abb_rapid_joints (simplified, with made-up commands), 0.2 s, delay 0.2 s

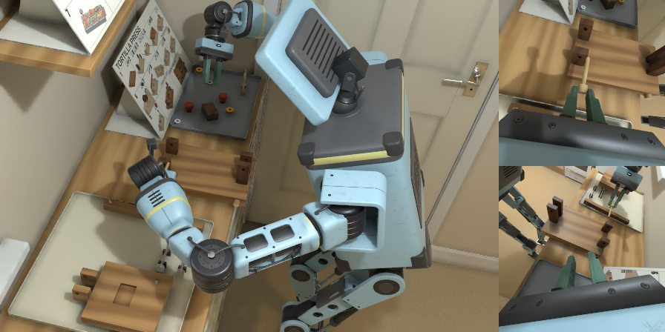R joints 97 60 -56 94 -56 88 -92, 488 -261 215, -9 72 -69, 81 46 37, 24. L joints 102 39 -78 91 -73 65 -44, 547 90 109, 0 -63 -78, -100 0 0, 16. Torso joints 430. Base. Camera 220 1237 1380, 5 -71 -71, -98 -18 10
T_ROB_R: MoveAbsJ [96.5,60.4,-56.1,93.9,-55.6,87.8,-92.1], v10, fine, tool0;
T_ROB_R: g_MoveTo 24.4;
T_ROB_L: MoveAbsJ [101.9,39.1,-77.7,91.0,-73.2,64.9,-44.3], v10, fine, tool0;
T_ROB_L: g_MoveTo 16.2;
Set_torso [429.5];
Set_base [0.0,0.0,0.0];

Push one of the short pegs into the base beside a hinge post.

T_ROB_R: MoveAbsJ [100.8,56.5,-57.5,88.5,-65.9,99.6,-110.5], v150, fine, tool0;
T_ROB_L: MoveAbsJ [102.1,36.8,-82.0,85.2,-79.0,68.6,-46.2], v150, fine, tool0;
T_ROB_L: g_MoveTo 0.0;
Set_base [0.0,0.1,0.0];
